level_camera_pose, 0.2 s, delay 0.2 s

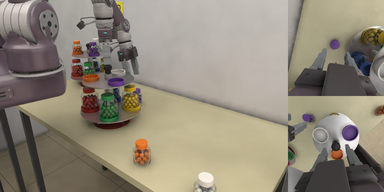R -149 223 934, 0 100 1, 15 1 -99, 59. L -62 339 1109, 19 98 -10, -50 1 -87, 59. Base. Camera 493, -1 38 93, 100 2 0
R463556483500600501515501401059 L484585527519598490450501413059 B500500500

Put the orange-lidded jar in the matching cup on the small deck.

R463556483500600500588500452059 L486589527530595494477501403060
